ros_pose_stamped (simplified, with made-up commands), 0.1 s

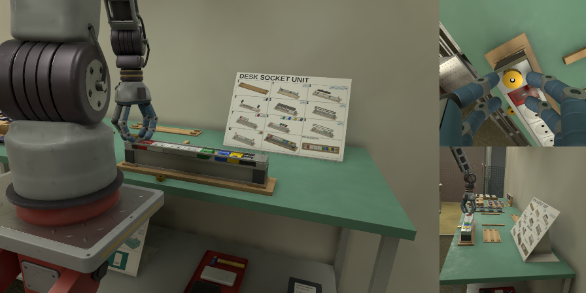R 617 80 99, -3 -6 -100, 90 -44 0, 33, tips 19 -24 147, 18 25 146, -18 24 146, -18 -24 147. Base. Camera -65 -368 322, 91 27 -30, 30 -95 4
pose: {position: {x: 0.6172, y: 0.0803, z: 0.0988}, orientation: {x: 0.849, y: 0.528, z: -0.030, w: 0.018}}
gripper: {position: 0.0330}
thumb: {thumb_x: 0.0187, thumb_y: -0.0243, thumb_z: 0.1466}
index: {index_x: 0.0184, index_y: 0.0248, index_z: 0.1464}
middle: {middle_x: -0.0184, middle_y: 0.0238, middle_z: 0.1464}
ring: {ring_x: -0.0184, ring_y: -0.0238, ring_z: 0.1466}
base: {forward: 0.0000, left: 0.0000, turn_left: 0.000}

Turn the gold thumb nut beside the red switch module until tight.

pose: {position: {x: 0.6258, y: 0.0782, z: 0.0988}, orientation: {x: 0.680, y: 0.732, z: -0.024, w: 0.025}}
thumb: {thumb_x: 0.0187, thumb_y: -0.0246, thumb_z: 0.1466}
index: {index_x: 0.0184, index_y: 0.0250, index_z: 0.1468}
middle: {middle_x: -0.0184, middle_y: 0.0235, middle_z: 0.1466}
ring: {ring_x: -0.0184, ring_y: -0.0243, ring_z: 0.1465}
